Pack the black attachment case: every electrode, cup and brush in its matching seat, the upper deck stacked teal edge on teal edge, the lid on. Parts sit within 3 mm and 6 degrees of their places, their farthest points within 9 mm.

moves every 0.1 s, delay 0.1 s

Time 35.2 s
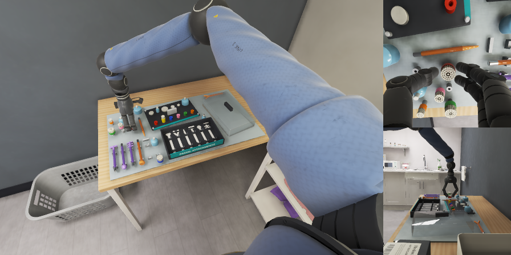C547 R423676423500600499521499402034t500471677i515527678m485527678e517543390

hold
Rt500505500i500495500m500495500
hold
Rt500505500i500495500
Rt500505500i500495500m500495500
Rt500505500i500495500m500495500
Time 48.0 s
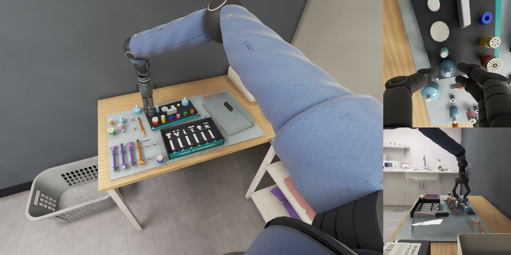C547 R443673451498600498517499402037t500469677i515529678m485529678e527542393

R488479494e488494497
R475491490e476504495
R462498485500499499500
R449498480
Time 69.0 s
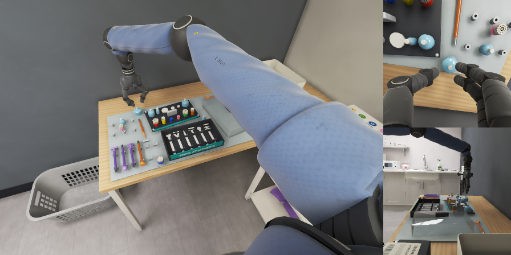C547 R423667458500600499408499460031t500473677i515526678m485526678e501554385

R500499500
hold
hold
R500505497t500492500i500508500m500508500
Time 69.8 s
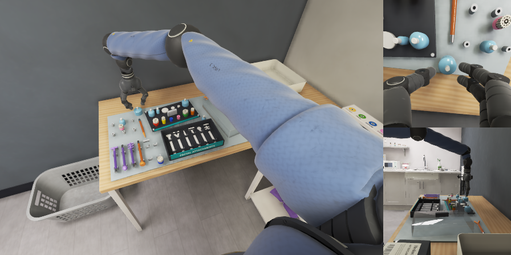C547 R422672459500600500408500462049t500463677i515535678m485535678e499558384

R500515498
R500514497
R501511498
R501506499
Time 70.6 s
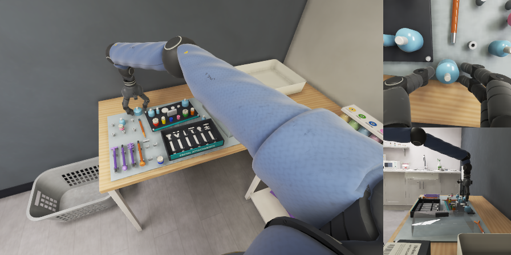C547 R421682459499600500408499462052t500462677i515537678m485537678e496565382

hold
hold
hold
R501499497
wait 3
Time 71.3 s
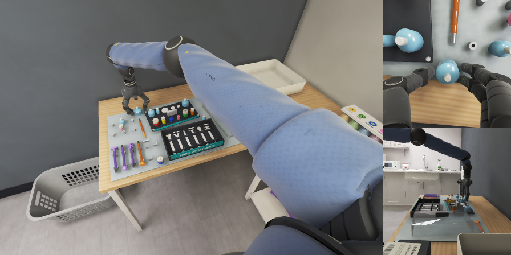C547 R421682458499600500408499462052t500462677i515537678m485537678e496565383

Rt500505500i500495500m500494500
hold
Rt500505500i500495500
Rt500505500i500495500m500494500
Rt500502500i500495500m500494500
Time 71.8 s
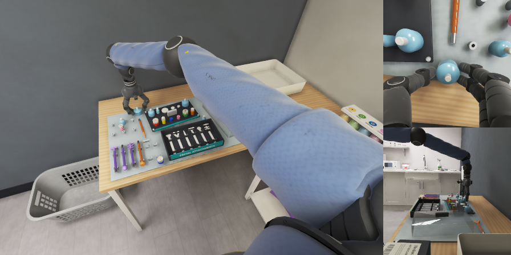C547 R421682459499600500408499462044t500466677i515533678m485532678e496565383

Ri500499500m500499500
Rt500505498i500498499m500498499
Rt500508498i500497499m500497499
R501495497t500507498m500496498
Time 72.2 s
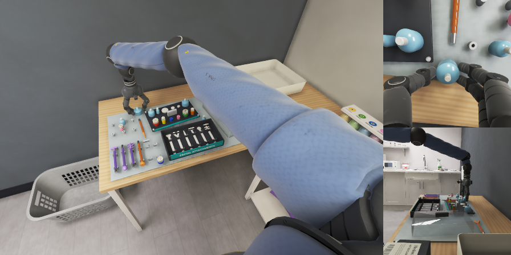C547 R421682459499600500408499462041t500467677i515531678m485531679e496565383

R501489497i500495499m500494499
R503478498500503500500
R505466498500507500500
R511462498500515500500e514478507
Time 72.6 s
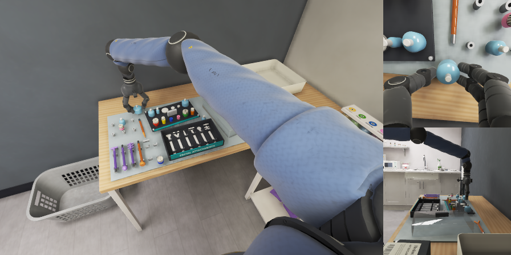C547 R422678458499600500407500463040t500468676i515531678m485530678e499562384

R519469498500526500500e521479510
R525479499500534500500e524484510
R528490499499538500500e525496508
R529497499499540500500e526506508
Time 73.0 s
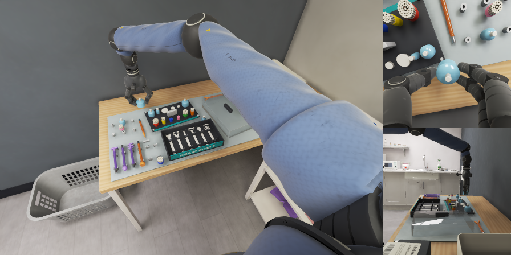C547 R430666459500600501400500503040t500468676i515531678m485530679e511552389

R530501499499542500500e527512509
R531497500500543500500
R531499499500543500500e529509506
R530498499500543500500e525499505
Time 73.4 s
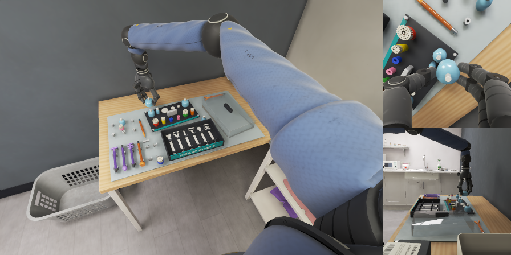C547 R443666459500600501420500560040t500468676i515531678m485530679e525553393

R529498499500542500500
R529499499500542500500
R528505499499539500500e518493503
R524507500500534500500
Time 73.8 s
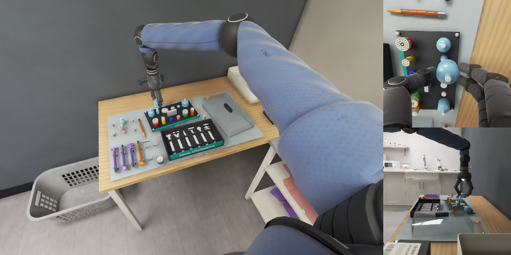C547 R454666459500600501462500592040t500468676i515531678m485530679e539554395

R517508499500525499500
R511511498500515500500
R504506499500506500500
R501501498500502500500
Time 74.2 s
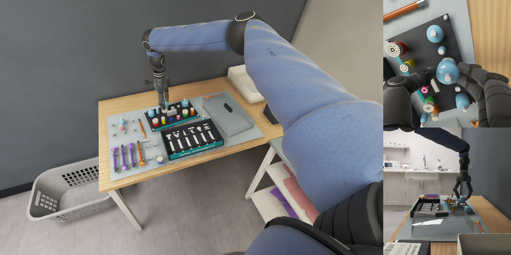C547 R462670459500600500500500600040t500468677i515531678m485530679e545553395

hold
R500498498
hold
hold
R499498500
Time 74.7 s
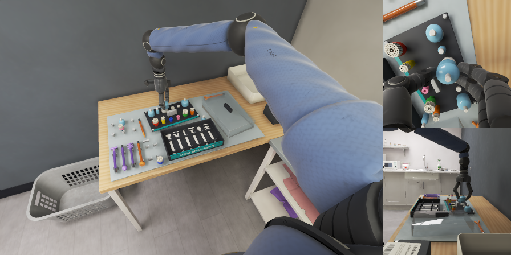C547 R462671459500600500500500600040t500468676i515531678m485530679e545553396

hold
hold
R499499499
R499502499501500501500
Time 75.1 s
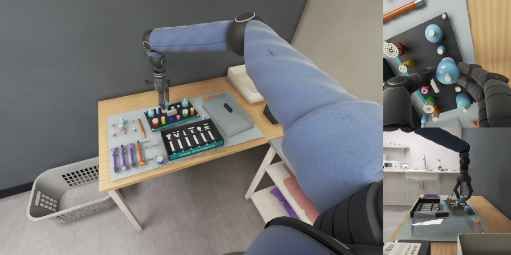C547 R462671459500600500500500600040t500468676i515531678m485530679e545553395

R499506498502500503500
R499509498
R500510499
R499510499
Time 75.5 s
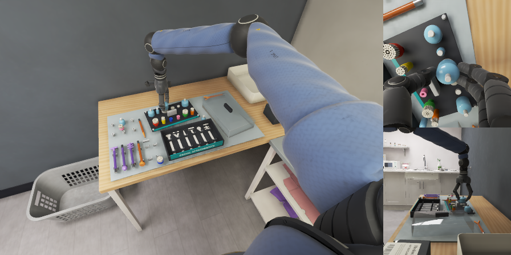C547 R461673460498600502500498600040t500468676i515531678m485530679e547555396

R500509499
R500507499
R500505499
R500503498
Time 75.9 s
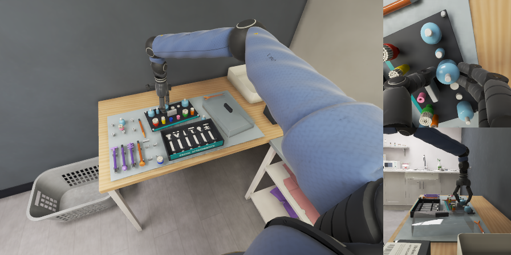C547 R461678460498600501500499600040t500468677i515531678m485530679e547558395

R499501498
hold
hold
hold
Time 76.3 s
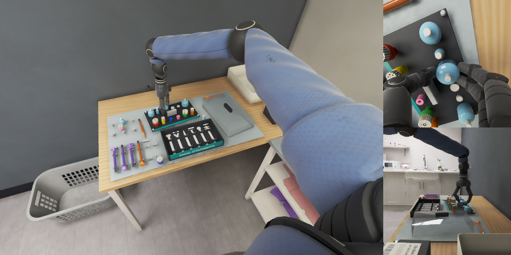C547 R461679460498600502500498600040t500468676i515531678m485530679e546559395

Rt500503499i500497499m500497499
Rt500499500i500499500m500499500
Rt500498500i500502500m500502500
Rt500497500i500503500m500503500
Rt500497500i500504500m500504500
hold
Rm500503500
hold
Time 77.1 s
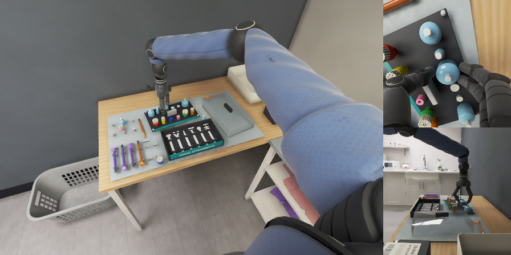C547 R461679460498600502500498600048t500464677i515535678m485534679e546559395

R500495499m500501500
R500489499
R500478499
R500466498
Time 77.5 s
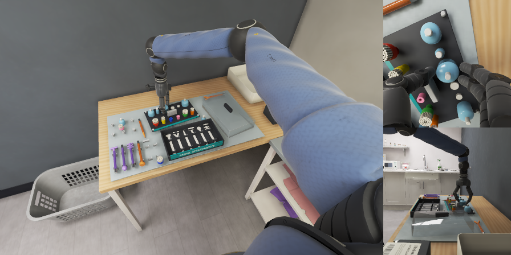C547 R461677459498600502500498600049t500464677i515535678m485536679e547558395

R504457498500497500500e506477501
R513455497500492500500e512464500
R526459497500484500500e520462499
R540467496499475500500e534467497
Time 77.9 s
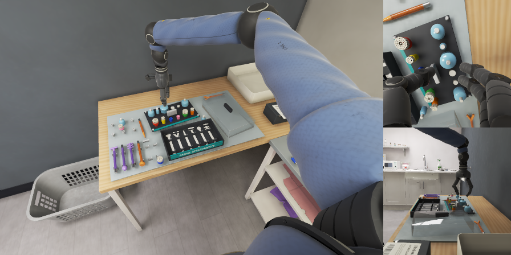C547 R465661459497600502492498600049t500464677i515535678m485536679e552549395

R552482494499468499500e542480496
R559490495499465499500e545485495
R560497493499463499500e546487493
R561499493499462499500e544490492
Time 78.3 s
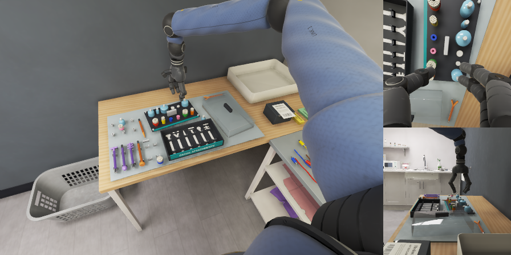C547 R487653457497600500448498586050t500464677i515535678m485536679e570535394

R560498493500462499500e544489490
R561498493500462499500e545496489
R561499493500462499500e545497487
R561498494500462499500e542496486
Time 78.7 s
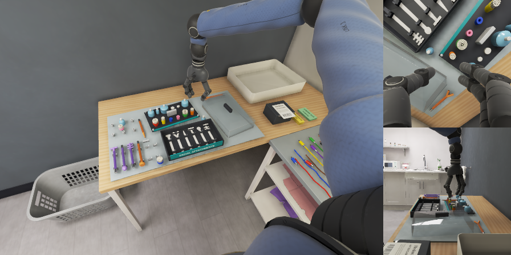C547 R509654455498600500414498552050t500464677i515535678m485536679e591531389

R561498493500462499500e538492485
R561498493500462499500e538491483
R557501493500464499500e537501484
R551506493501468499500e534510486
